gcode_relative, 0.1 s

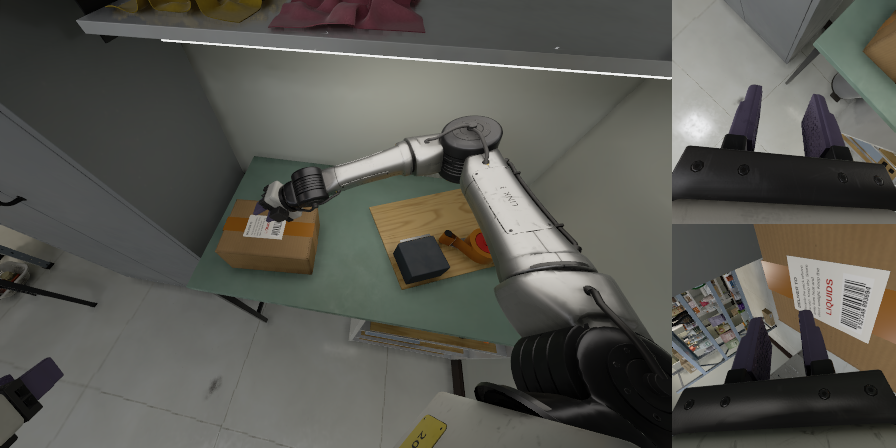R 603 -108 201, 53 55 -64, -44 -46 -77, 29. L 483 336 284, 66 -14 -74, -21 -98 0, 40. Base. Camera 214 -43 694, 41 -33 -85, -62 -78 0

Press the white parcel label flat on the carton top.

T1 G91 G1 X-17.0 Y-18.0 Z10.0 A-0.2 B0.1 C0.0 S59.7
